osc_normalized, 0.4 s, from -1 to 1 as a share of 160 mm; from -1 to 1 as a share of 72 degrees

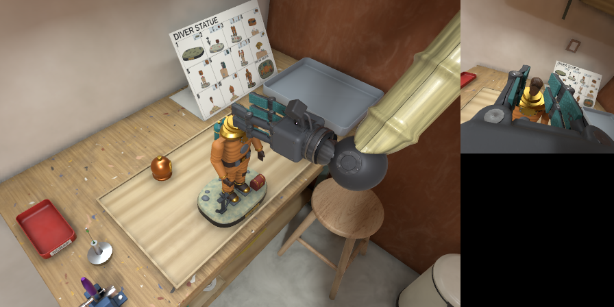R 687 -74 327, 99 0 -14, 0 -100 2, 38. Base. Camera 373 309 725, 47 -50 -73, -71 -71 3

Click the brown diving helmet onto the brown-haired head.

[0.173, 0.130, 0.207, -0.169, 0.253, -0.021, -0.10, 0.000, 0.000, 0.000]
